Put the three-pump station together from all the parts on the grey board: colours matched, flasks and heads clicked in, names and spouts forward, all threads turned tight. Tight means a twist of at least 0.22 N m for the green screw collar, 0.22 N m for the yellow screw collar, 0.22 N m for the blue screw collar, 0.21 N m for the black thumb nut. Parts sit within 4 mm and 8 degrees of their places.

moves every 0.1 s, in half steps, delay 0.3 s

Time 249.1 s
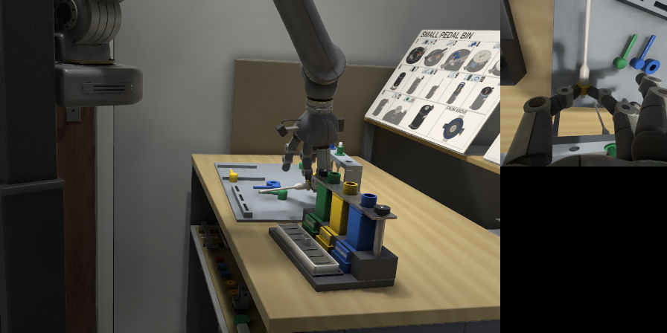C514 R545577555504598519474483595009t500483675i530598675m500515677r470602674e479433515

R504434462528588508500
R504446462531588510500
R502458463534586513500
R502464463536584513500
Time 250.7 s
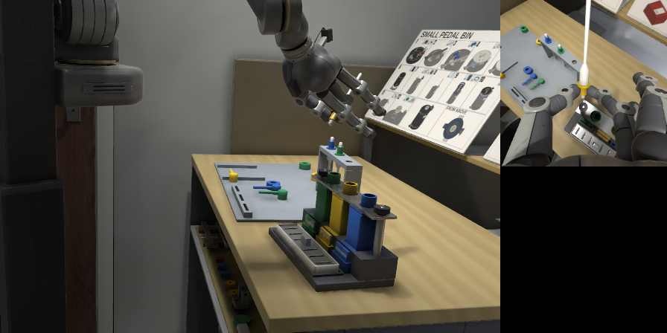C514 R548538524551569552566508425009t500483675i530595676m500515677r470602674e448417503

R502486465567552533500
R502486465569548534500
R503488467571544536500
R503488467572542538500
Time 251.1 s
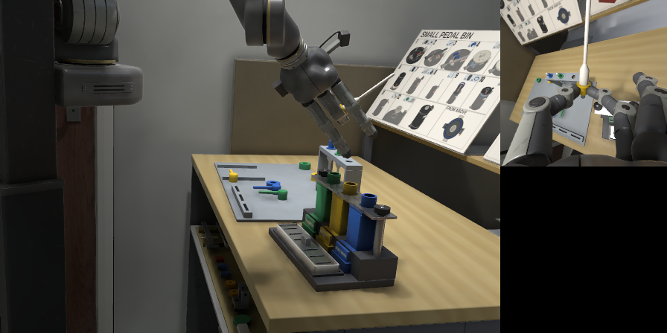C514 R549535517560556558521559422009t500483675i530595676m500515677r470602674e450420500

R502488465574540539500
R502488465574536539500e505528468
R505490466576532539500e507530466
R505490466576528541500e510532469
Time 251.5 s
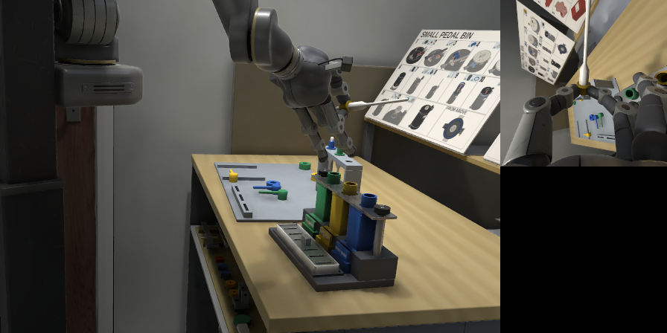C514 R549531509566541563478591464009t500483675i530595676m500515677r470602674e452425494

R505492466579524542500e512534471
R503494467579522542500e512536471
R503496467579518542500
R503498467578514540500
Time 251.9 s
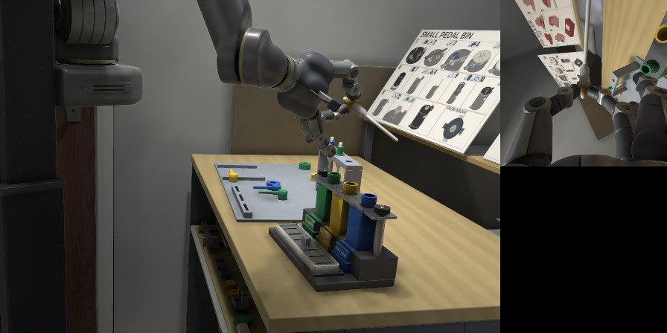C514 R550529501571525565448582526009t500483675i530595676m500515677r470602674e454432488

R504502471574510537500
R504506472565506533500
R502514483546504523500
R500522490525502513500
